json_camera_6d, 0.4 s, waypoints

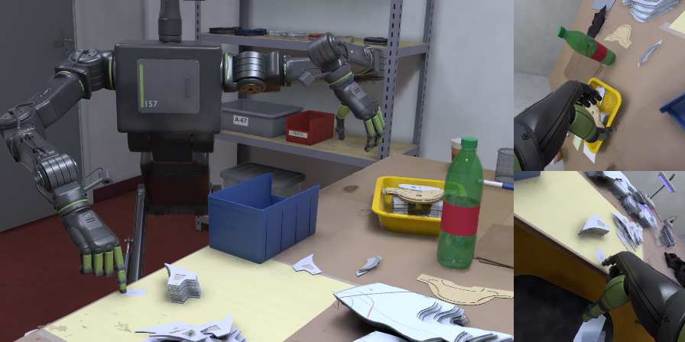R -300 209 1197, -4 95 30, 79 21 -57, 72, tips 15 -12 123, 14 106 123, 7 44 75, -10 40 66, -21 39 60. L 231 -72 1443, 2 81 58, -79 -35 51, 58, tips 15 -10 124, 21 -83 125, 4 -83 126, -13 -84 121, -28 -86 109. Camera 558, 2 -96 -28
{"right": {"position": [-0.300, 0.209, 1.197], "rotation": [0.611, -0.213, 0.763, 0.791, 0.209, -0.575], "gripper": 0.072, "thumb": [0.015, -0.012, 0.123], "index": [0.014, 0.106, 0.123], "middle": [0.007, 0.044, 0.075], "ring": [-0.010, 0.040, 0.066], "little": [-0.021, 0.039, 0.060]}, "left": {"position": [0.231, -0.072, 1.443], "rotation": [-0.619, 0.467, -0.632, -0.785, -0.347, 0.513], "gripper": 0.058, "thumb": [0.015, -0.010, 0.124], "index": [0.021, -0.083, 0.125], "middle": [0.004, -0.083, 0.126], "ring": [-0.013, -0.084, 0.121], "little": [-0.028, -0.086, 0.109]}}

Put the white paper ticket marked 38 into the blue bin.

{"right": {"position": [-0.312, 0.210, 1.203], "rotation": [0.575, -0.222, 0.788, 0.817, 0.212, -0.536], "gripper": 0.070, "thumb": [0.015, -0.012, 0.123], "index": [0.015, 0.100, 0.125], "middle": [0.006, 0.044, 0.076], "ring": [-0.010, 0.040, 0.066], "little": [-0.021, 0.038, 0.060]}, "left": {"position": [0.231, -0.072, 1.443], "rotation": [-0.619, 0.467, -0.631, -0.785, -0.347, 0.513], "gripper": 0.058, "thumb": [0.015, -0.010, 0.124], "index": [0.021, -0.084, 0.125], "middle": [0.004, -0.083, 0.126], "ring": [-0.013, -0.084, 0.121], "little": [-0.028, -0.086, 0.109]}}
